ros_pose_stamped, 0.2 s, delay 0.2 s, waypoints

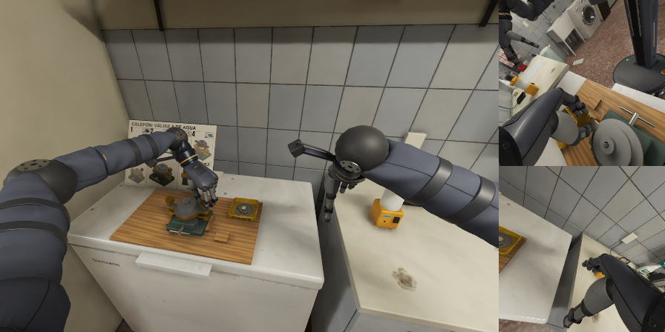R 560 4 222, 0 0 -100, 100 0 0, 96, tips 15 -12 123, 21 106 124, 4 106 125, -13 107 122, -28 104 102. L 523 372 115, 1 0 -100, 20 98 1, 19, tips 16 -30 124, 24 -63 125, 6 -64 125, -10 -43 56, -22 -42 51. Base. Camera 132 36 554, 78 35 -52, 40 -92 0
right_pose: {position: {x: 0.5600, y: 0.0044, z: 0.2222}, orientation: {x: 0.707, y: 0.707, z: 0.000, w: 0.000}}
right_gripper: {position: 0.0960}
right_thumb: {thumb_x: 0.0149, thumb_y: -0.0120, thumb_z: 0.1231}
right_index: {index_x: 0.0211, index_y: 0.1056, index_z: 0.1242}
right_middle: {middle_x: 0.0039, middle_y: 0.1063, middle_z: 0.1253}
right_ring: {ring_x: -0.0126, ring_y: 0.1067, ring_z: 0.1216}
right_little: {little_x: -0.0282, little_y: 0.1044, little_z: 0.1022}
left_pose: {position: {x: 0.5230, y: 0.3718, z: 0.1150}, orientation: {x: 0.102, y: 0.995, z: 0.002, w: 0.007}}
left_gripper: {position: 0.0188}
left_thumb: {thumb_x: 0.0158, thumb_y: -0.0298, thumb_z: 0.1240}
left_index: {index_x: 0.0239, index_y: -0.0633, index_z: 0.1255}
left_middle: {middle_x: 0.0058, middle_y: -0.0639, middle_z: 0.1252}
left_ring: {ring_x: -0.0104, ring_y: -0.0431, ring_z: 0.0556}
left_little: {little_x: -0.0222, little_y: -0.0421, little_z: 0.0509}
base: {forward: 0.0000, left: 0.0000, turn_left: 0.000}

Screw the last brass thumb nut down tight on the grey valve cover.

right_pose: {position: {x: 0.5605, y: 0.0050, z: 0.2220}, orientation: {x: 0.707, y: 0.707, z: 0.000, w: 0.000}}
left_pose: {position: {x: 0.5243, y: 0.3718, z: 0.1146}, orientation: {x: 0.327, y: 0.945, z: -0.002, w: 0.002}}
left_gripper: {position: 0.0048}
left_thumb: {thumb_x: 0.0147, thumb_y: -0.0468, thumb_z: 0.1183}
left_index: {index_x: 0.0219, index_y: -0.0523, index_z: 0.1225}
left_middle: {middle_x: 0.0057, middle_y: -0.0560, middle_z: 0.1223}
left_ring: {ring_x: -0.0107, ring_y: -0.0424, ring_z: 0.0558}
left_little: {little_x: -0.0216, little_y: -0.0413, little_z: 0.0507}
base: {forward: 0.0004, left: 0.0000, turn_left: 0.000}
